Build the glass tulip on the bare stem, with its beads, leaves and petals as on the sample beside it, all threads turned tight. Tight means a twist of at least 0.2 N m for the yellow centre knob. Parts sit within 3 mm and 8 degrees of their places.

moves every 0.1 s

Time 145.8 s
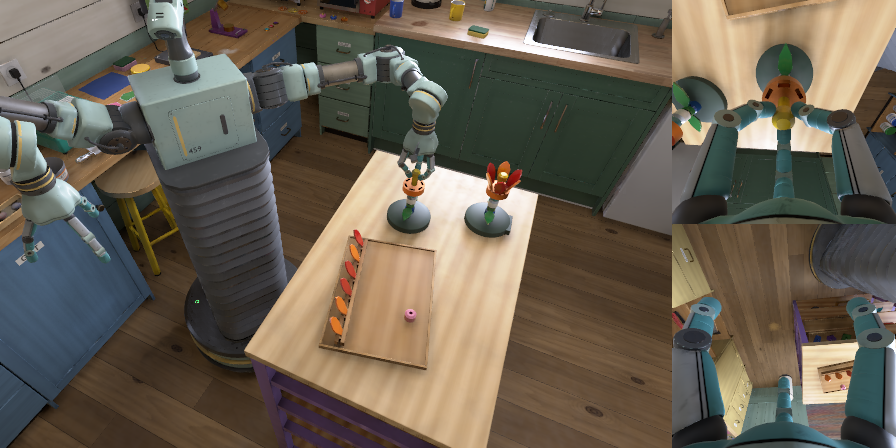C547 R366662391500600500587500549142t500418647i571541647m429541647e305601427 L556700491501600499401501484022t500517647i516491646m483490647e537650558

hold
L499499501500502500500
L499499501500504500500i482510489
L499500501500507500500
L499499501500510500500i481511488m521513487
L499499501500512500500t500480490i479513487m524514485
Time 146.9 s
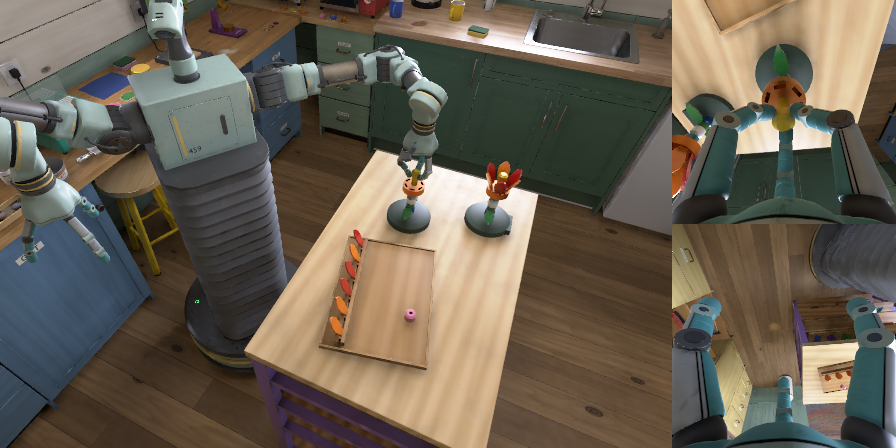C547 R366662391500600500587500549142t500418647i571541647m429541647e305601427 L556700490500600500400500506021t500516646i513488645m481493646e537650558

L499499501500511500500i479519484m530512481
L499499502500510500500
L499499502500508500500i481520484m532510481
hold
Li482522484m533509481
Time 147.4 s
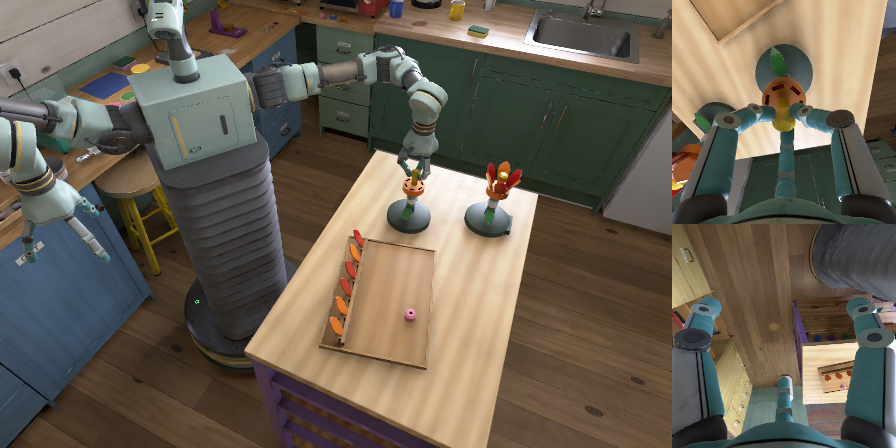C547 R366662391500600500587500549142t500418647i571541647m429541647e305601427 L555700490500600500401500517021t500516646i512487645m480494646e537650558

hold
Lt499478487i483523484m533508481
hold
Lt499478488i483524484m534507481
hold
hold
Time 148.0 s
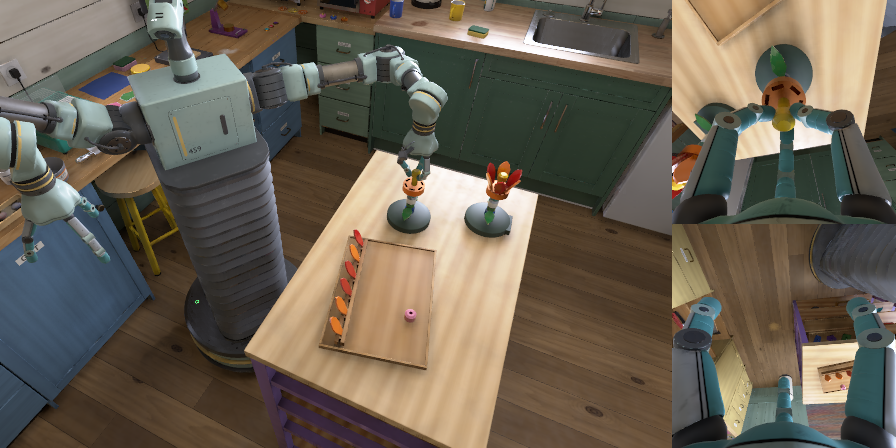C547 R366662391500600500587500549142t500418647i571541647m429541647e305601427 L555700490500600500402500518020t500516646i513488645m481493646e537650558

Lt499478488i484525484m534506481
Lt499478488i484526484
Lt499478488m535505481
Lt499478488
Lt498478487i484526483m535505480
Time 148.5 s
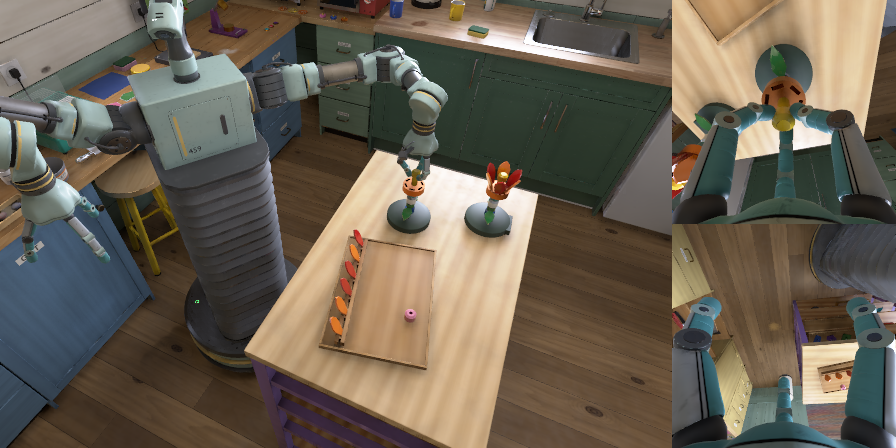C547 R366662391500600500587500549142t500418647i571541647m429541647e305601427 L556700490500600500402500518020t500516646i513488645m481493646e537650558

Lt498478488i484527483
Lt498478488m535505480
Lt498478488m535505480
Lt499483491i484519487m527507485
Lt500494498i495507497m510502497
Lt500501500i501500500m499500500
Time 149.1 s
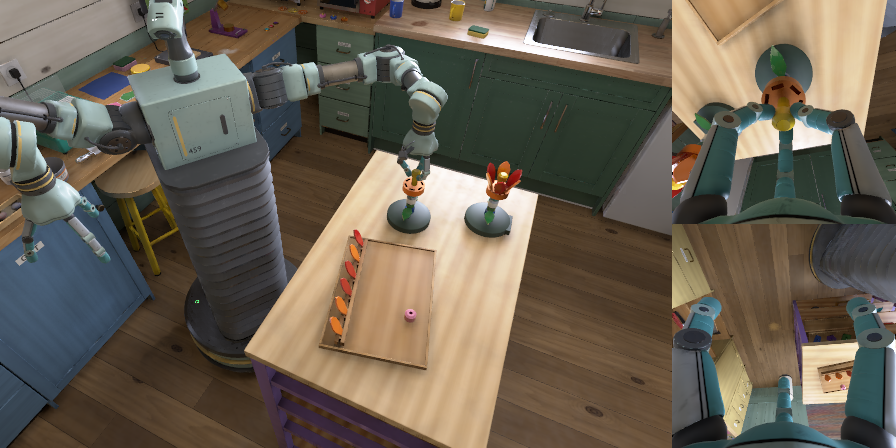C547 R366662391500600500587500549142t500418647i571541647m429541647e305601427 L556700491500600500402500518022t500517647i514488646m481492647e537650558

Lt500502500i502499500m498499500
Lt500503500i503499500m498498500
Lt500504500i503499500m497497500
Lt500507500i507499500m496496500
Li505500501m499497500
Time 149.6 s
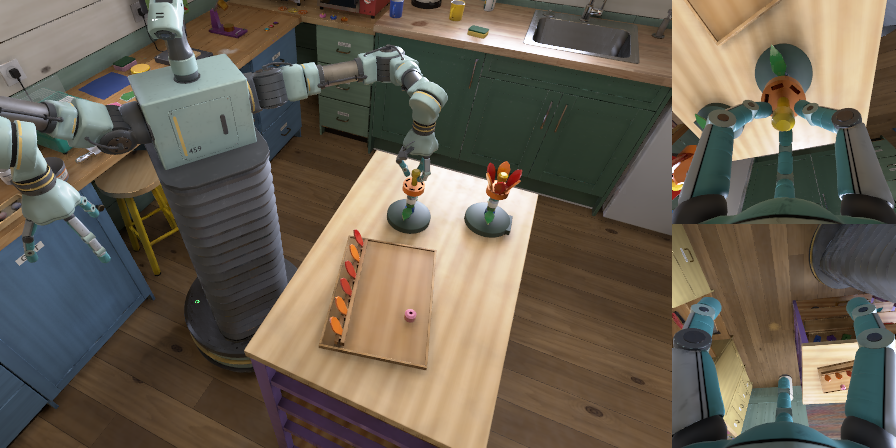C547 R366662392500600500587500549142t500418647i571541647m429541647e305601427 L556700491500600500402500518031t500522647i518486646m477490647e537650558

hold
Lm501499500
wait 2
L499492500
L498484499t500495500i496503500m504502500
L494474494t500496498i496503498m505502498
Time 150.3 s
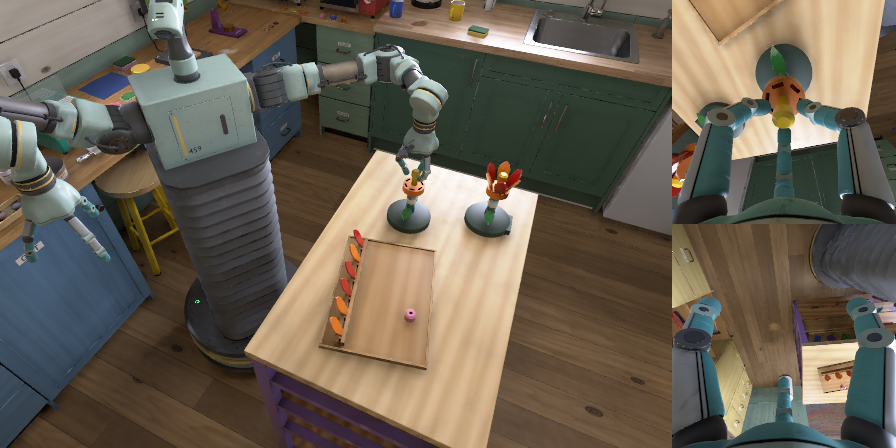C547 R366662392500600500587500549142t500418647i571541647m429541647e305601427 L556699491500600500402500518035t500525647i522487647m478488647e537649558

L488468486500501499500t500489496i487508494m514507494
L477471470499504498500t500498499i497502499m503501499
L466478456497507497500t500496500i495503499m507504498
L458487445496512496500t500498500i498501500m502502499
L454494440494516495500t500502502i504498502m497498502
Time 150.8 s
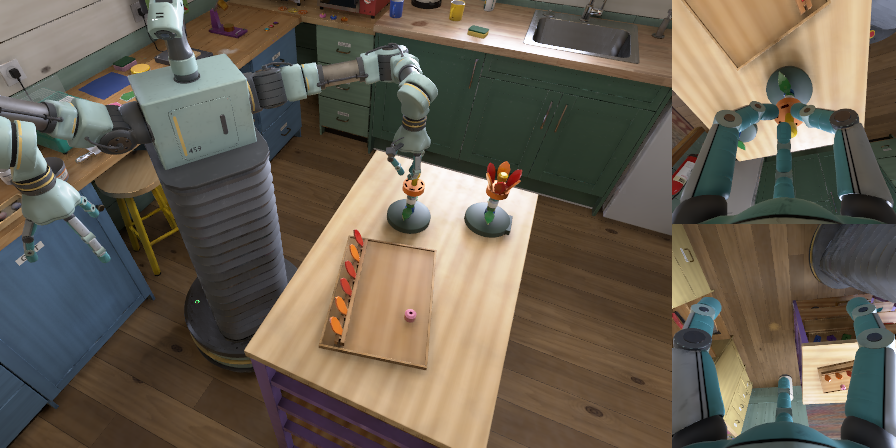C547 R366662391500600500587500549142t500418647i571541647m429541647e305601427 L546690477503600497404504526016t500517645i513492644m486492644e538645549

L453500438493520493500
L453503438492523492500
L453506438492524491500m498499501
L453508438492524491500
L453510438493524490500
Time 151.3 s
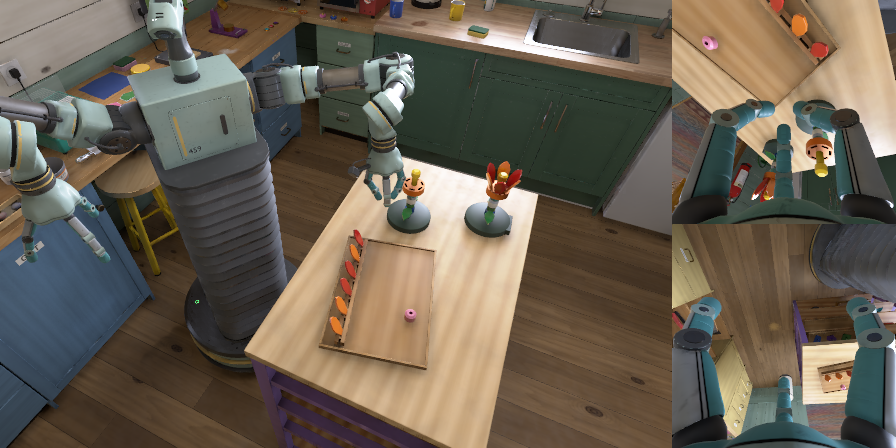C547 R366662391500600500587500549142t500418647i571541647m429541647e305601427 L529692452512598486416518552026t500521647i518489646m482489646e539643531

L454512438493524489500
L455513438494525488500
L455515438494524488500
L456517438495524487500
L457520439495524487500
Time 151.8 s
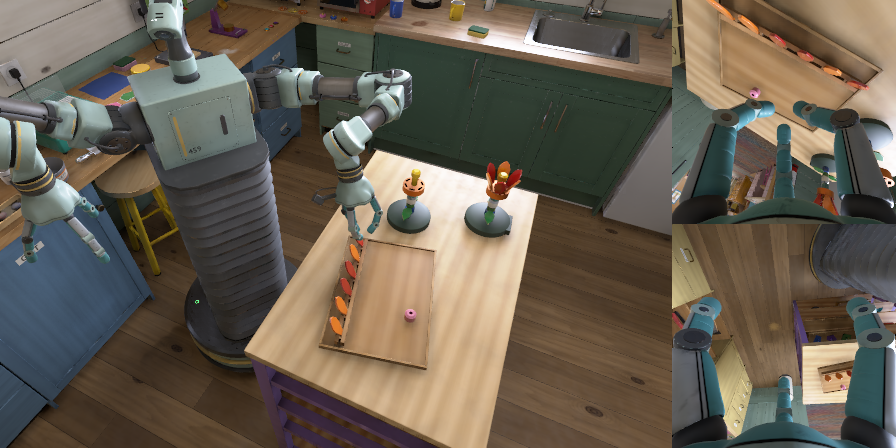C547 R366662391500600500587500549142t500418647i571541647m429541647e305601427 L512698428521594474441533573026t500521647i518489646m482490646e535643508

L458522439495523486500
L459525440496523485500
L461529440496522485500
L464533442497521485500
L469538446497517487500
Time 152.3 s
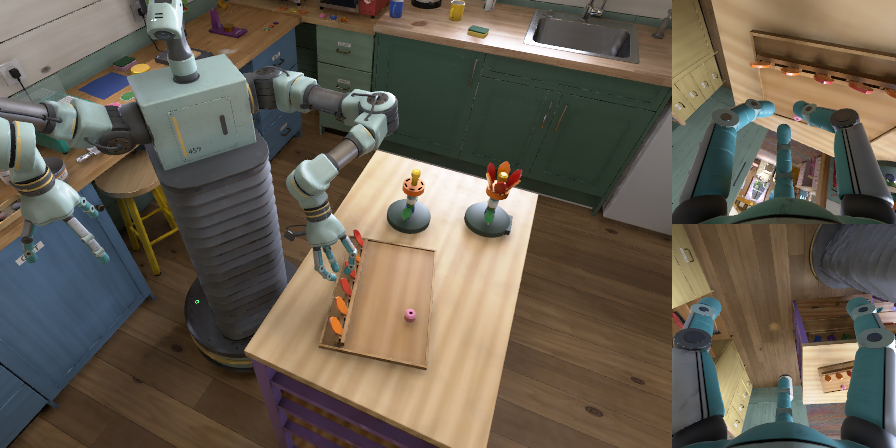C547 R366662391500600500587500549142t500418647i571541647m429541647e305601428 L497708404529588462472545584026t500521647i518489646m482490646e524646484

L475540453498514490500
L483539463498509493500
L490535472499506496500
L495527482e483515481
L497519489e488508487
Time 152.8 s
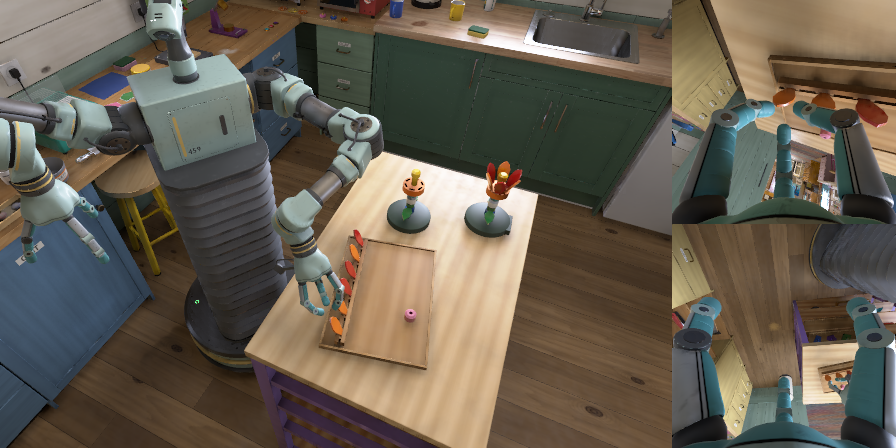C547 R366662391500600500587500549142t500418647i571541647m429541647e305601428 L492721391532585458484548586026t500521647i518489646m482490646e514655471

L498510494e492503492
Le496503496
L500501500
hold
hold
hold
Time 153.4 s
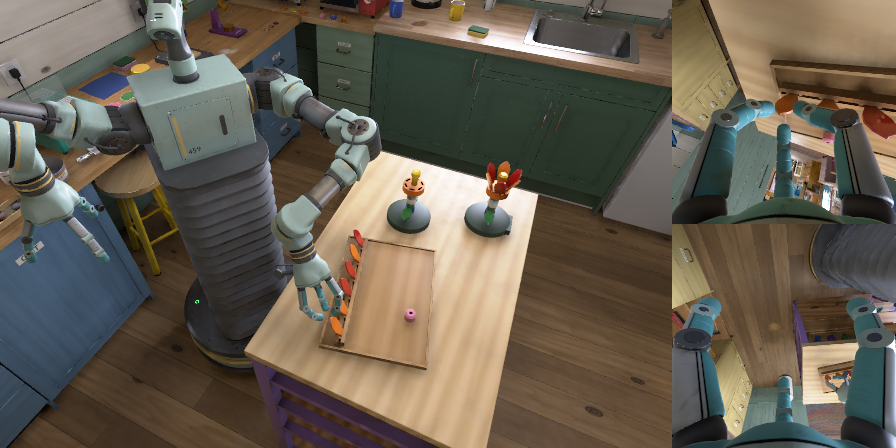C547 R366662391500600500587500549142t500418647i571541647m429541647e305601428 L491724389532585458485548586026t500521647i518489646m482490646e513655469

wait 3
L501499502
L502499502
hold
L501499502
hold
hold
L502502500
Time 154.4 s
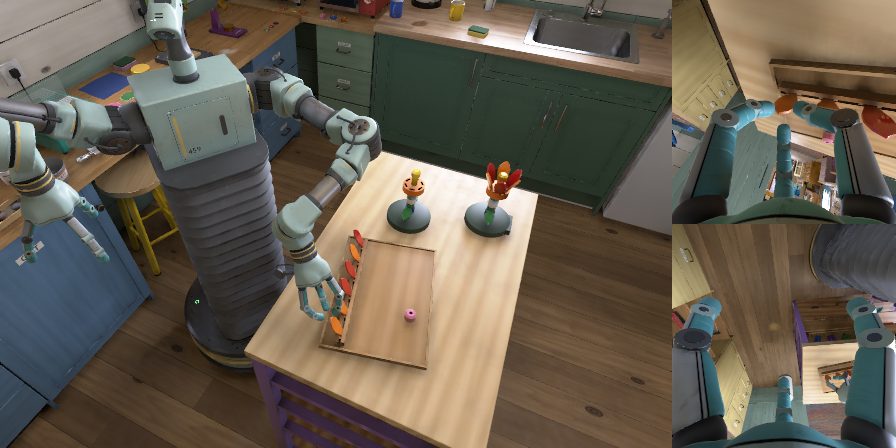C547 R366662391500600500587500549142t500418647i571541647m429541647e305601428 L492724390532585458485548586026t500521647i518489646m482490646e513655470

L505507498
L508513495499500500500
L509516493
L509516493
L507514494
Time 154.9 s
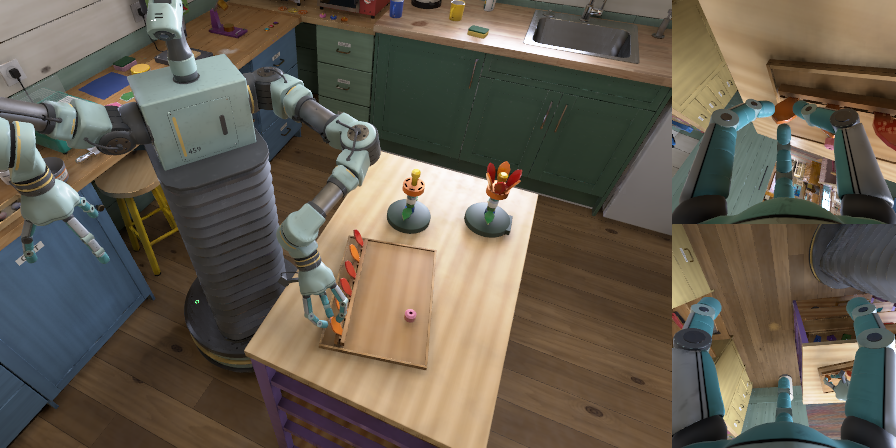C547 R366662391500600500587500549142t500418647i571541647m429541647e305601428 L494730387532585457485549586026t500521647i518489646m482490646e512659469

L505509497
L502504499
hold
Lt500495500i497502500m503502500
Lm504502500
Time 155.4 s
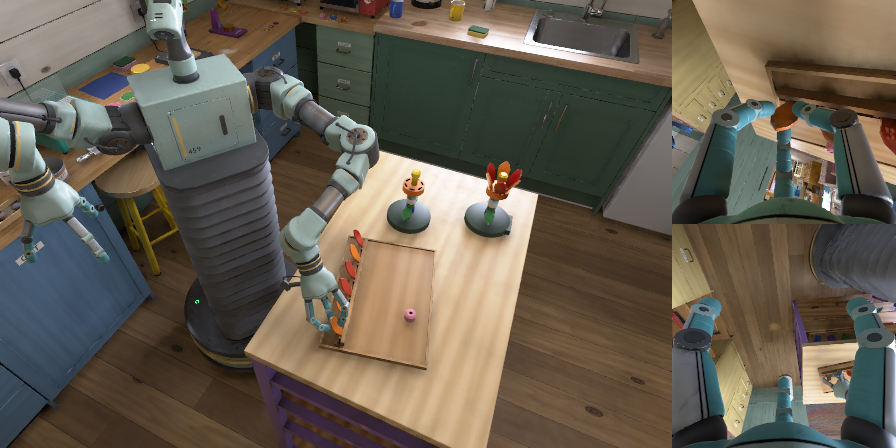C547 R366662391500600500587500549142t500418647i571541647m429541647e305601428 L495732386532585457485549586023t500518647i517490646m483490646e512661469

Lt500494500i496502500m504502500
Lt500494500i496502500m504502500
Lt500495500i496502500m504502500
Lt500494500i496502500m504503500
Lt500494500i496502500m504503500
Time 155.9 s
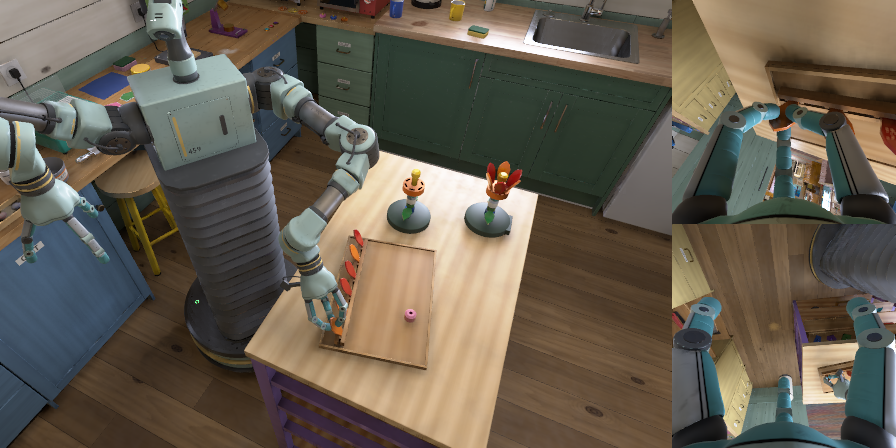C547 R366662391500600500587500549142t500418647i571541647m429541647e305601428 L495732386532585457485549586009t500510647i512493646m488493647e512661469

Lt500496500i496502500m504503500
Lt500500499i496503500m500500499
Li496503500
Li495503500
Li495503500
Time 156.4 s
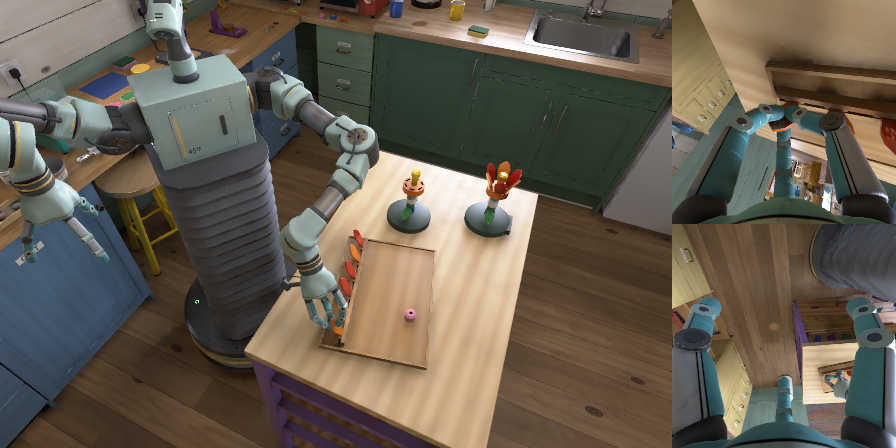C547 R366662391500600500587500549142t500418647i571541647m429541647e305601428 L495732386532585457485549586006t500510647i507496647m487492647e512661469

Lt500494497i493504495m508505496
Lt500488494i486507490m515509492
Lt500483491i481510485m521512487
hold
hold
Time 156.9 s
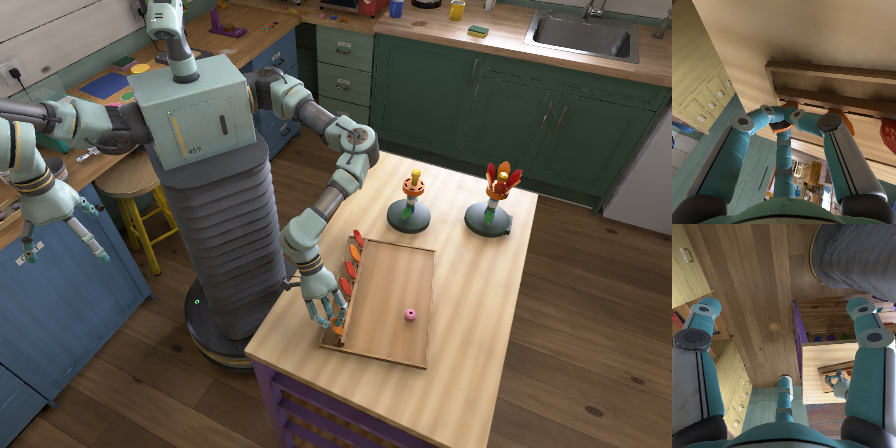C547 R366662391500600500587500549142t500418647i571541647m429541647e305601428 L495732386532585457485549586001t500507645i506497646m490494646e512661469

L500492501t500486492
L500484502
L502471503500499500500
L504459507500498501500
L511448515501494503500
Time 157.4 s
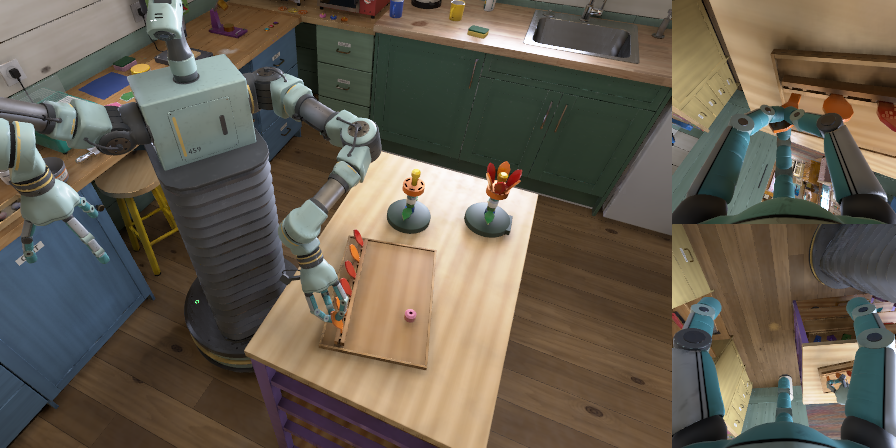C547 R366662391500600500587500549142t500418647i571541647m429541647e305601428 L496723387532585458484549586001t500507645i506497646m490494646e513656470

L518443525501489506500
L527445536503479511500
L534450545504469515500
L539457552505460518500
L542463555506453519500
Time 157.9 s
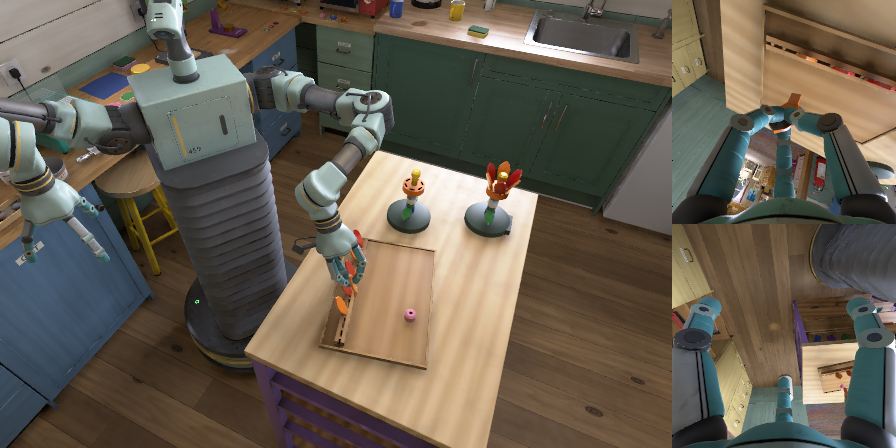C547 R366662391500600500587500549142t500418647i571541647m429541647e305601428 L507705401529591472449540576001t500507645i506497646m490494646e520643480

L543469558507449518500
L544473559508446516500e516488529
L545476560509445513500
L545479561510445510500
L546481561511445507500
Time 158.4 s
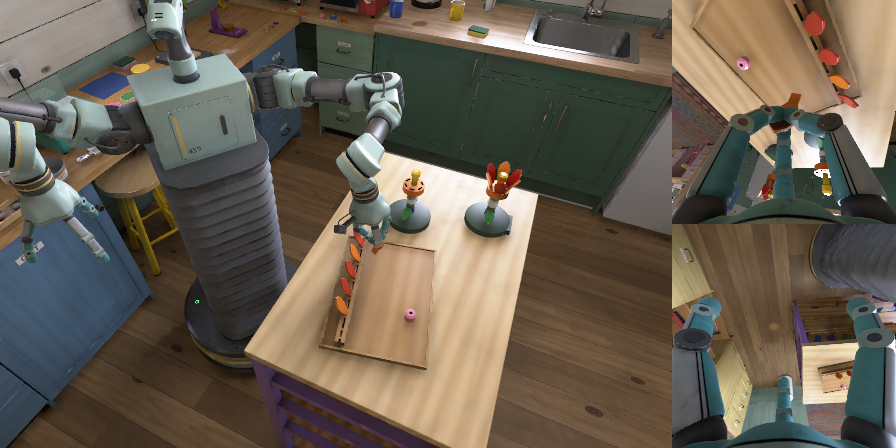C547 R366662391500600500587500549142t500418647i571541647m429541647e305601427 L524696424521598500405520525001t500507645i506497646m490494646e527637492

L546484562513445504500
L546486562514445501500
L545488562515445497500
L545490562516445494500
L545492562517446491500
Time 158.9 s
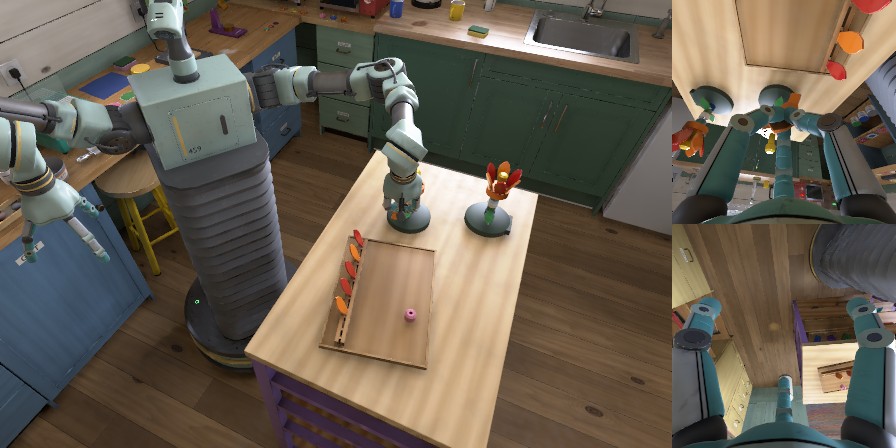C547 R366662391500600500587500549142t500418647i571541647m429541647e305601427 L541691448510595530412523459001t500507645i506497646m490494646e530632501

L545494563517449489500
L545496563517453487500
L542499561515461487500e505503511
L538503557513469489500
L530507550509479492500
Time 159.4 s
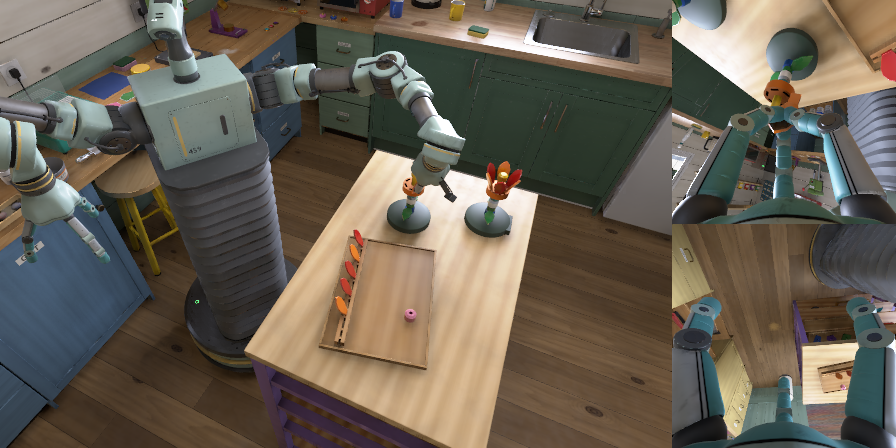C547 R366662391500600500587500549142t500418647i571541647m429541647e305601427 L558691471500586552450545426001t500507645i506497646m490494646e532631506

L523510542506487495500
L516509531
L509508521
L505505512501500499500
hold
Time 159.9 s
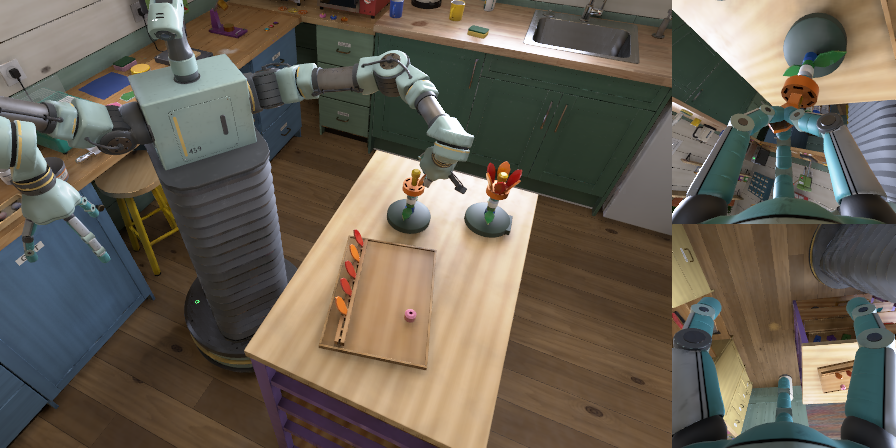C547 R366662392500600500587500549142t500418647i571541647m429541647e305601428 L563694481499584555458549424001t500507645i506497646m490494646e534634512

L500500503
hold
hold
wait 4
L498499500
hold
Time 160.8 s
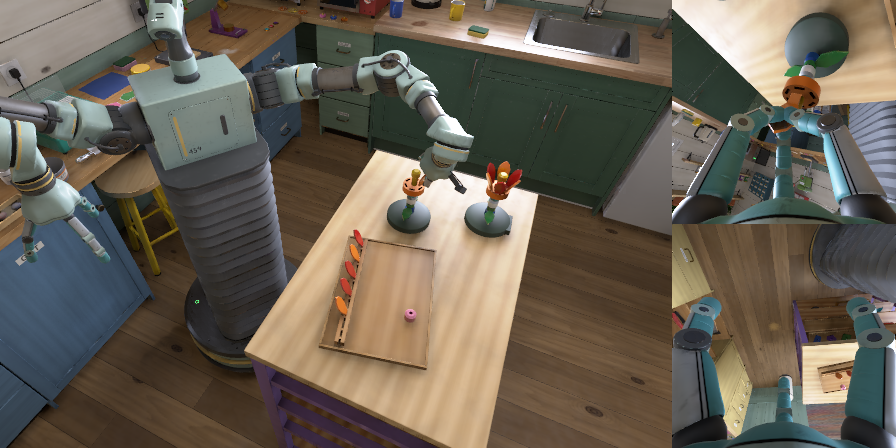C547 R366662391500600500587500549142t500418647i571541647m429541647e305601428 L563694482499583555458550424001t500507645i506497646m490494646e534634513

hold
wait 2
L497500500499500498500
L496503498499500496500
L496506498499501496500
L497508499
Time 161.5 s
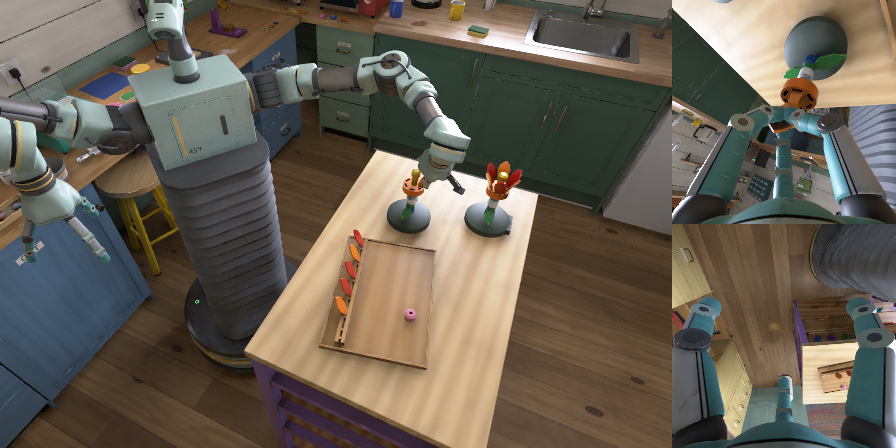C547 R366662391500600500587500549142t500418647i571541647m429541647e305601428 L563695481502584555459550424001t500507645i506497646m490494646e535634513

L498509500
L499511501
L499511501
L499512502
L499512503m517514488
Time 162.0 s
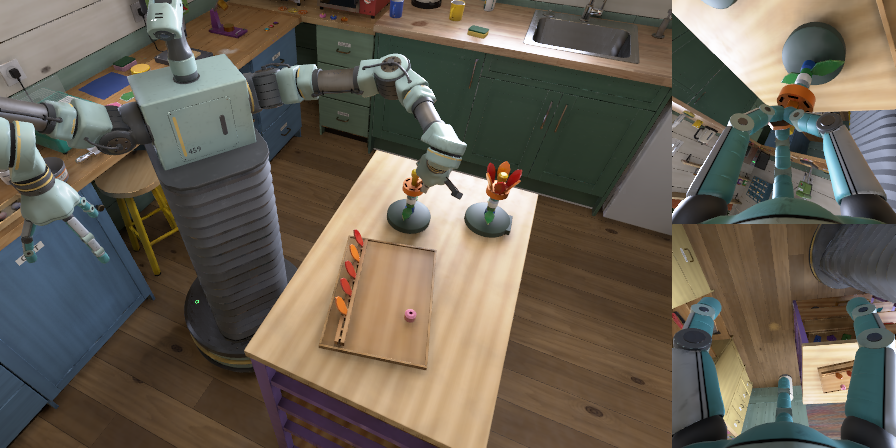C547 R366662391500600500587500549142t500418647i571541647m429541647e305601428 L562699480503584554459551424001t500506645i507498646m491492645e535637513

Li481509486
Li480508486
Li481509486
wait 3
L499501505
L499497505
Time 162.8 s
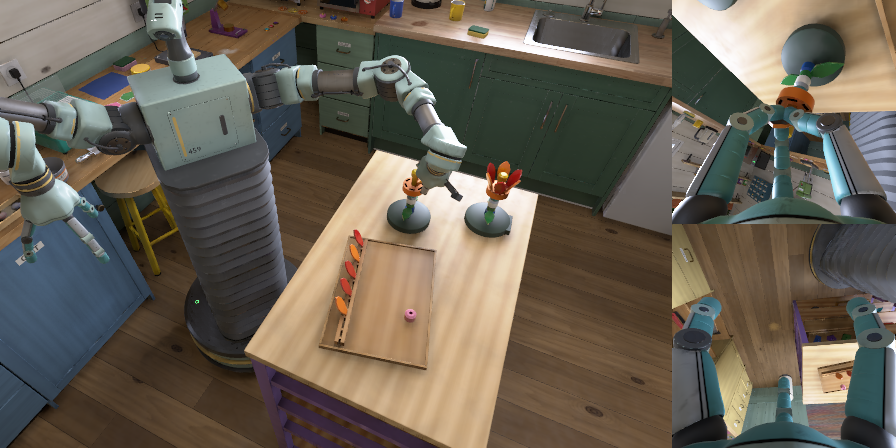C547 R366662391500600500587500549142t500418647i571541647m429541647e305601427 L562699480503584555459551424001t500506645i507498646m491491645e535637513

L499492505
L500488504
L500486503
L499486501
L499489500
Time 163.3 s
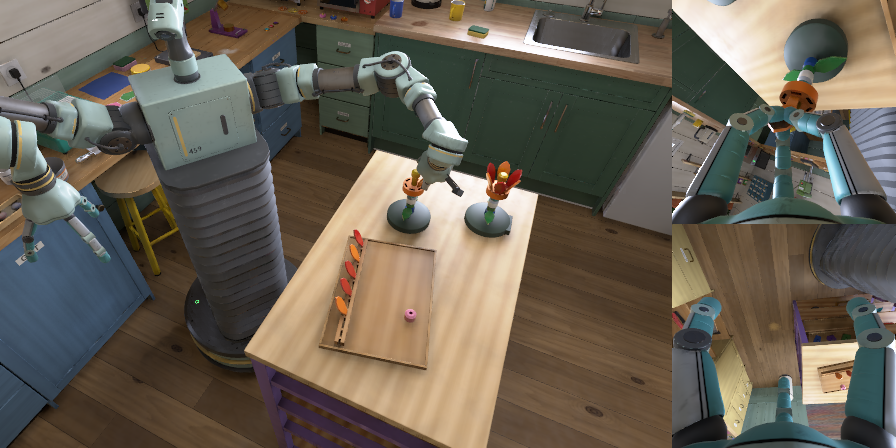C547 R366662392500600500587500549142t500418647i571541647m429541647e305601428 L563696481503584554459551424001t500506645i506497646m490493645e535635514

hold
L499496501
hold
hold
hold
hold
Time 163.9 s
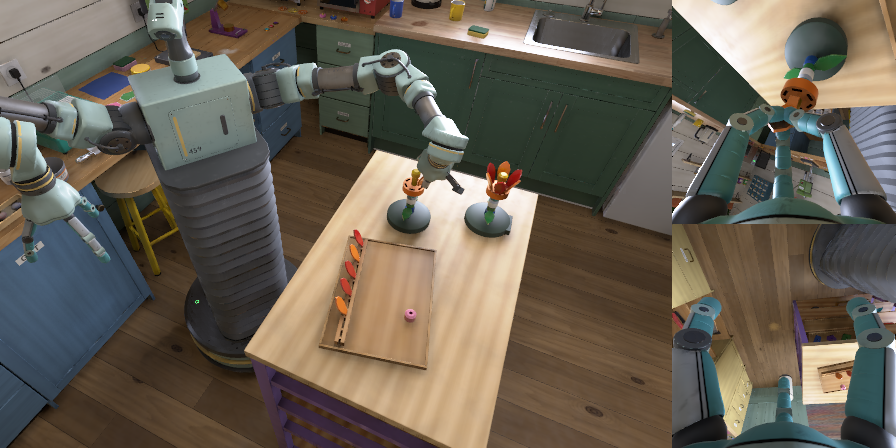C547 R366662391500600500587500549142t500418647i571541647m429541647e305601428 L562695481503584554459551424001t500506645i506497646m490493645e535634514

L499500501497497497500
L499501502494495495500
L499504502493494494500
L500506503493496496500
L500509502
